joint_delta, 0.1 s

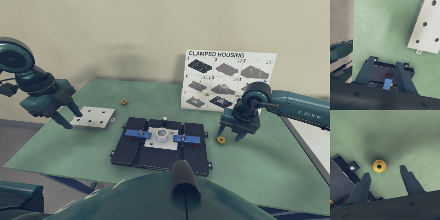R joints 80 53 -90 114 -99 85 -102, 410 -213 64, 0 1 -100, -29 -96 -1, 58. L joints 100 85 -91 126 100 -95 130, 332 341 180, 0 -8 -100, 100 -2 0, 42. Torso joints 423. Base. Head 7 46. Camera 110 10 492, 69 8 -72, 12 -99 0

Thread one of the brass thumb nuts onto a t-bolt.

R486475492483480485491500 L502546517480478451433500 B500500500 E501500
